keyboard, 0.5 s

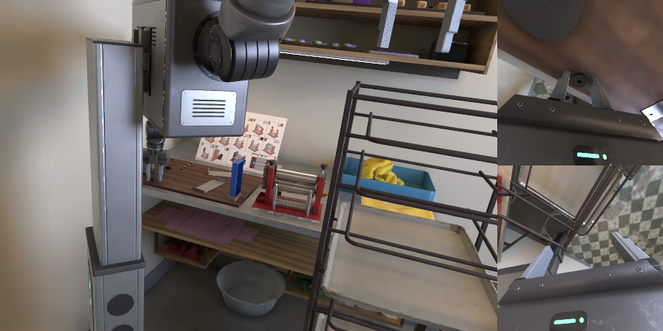R 268 -28 638, 0 100 0, 45 0 -89, 110. L -338 574 1431, 0 100 0, 100 0 3, 38. Base. Camera 1423, 3 32 95, 99 -10 0

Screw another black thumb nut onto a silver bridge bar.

L> a1 x38
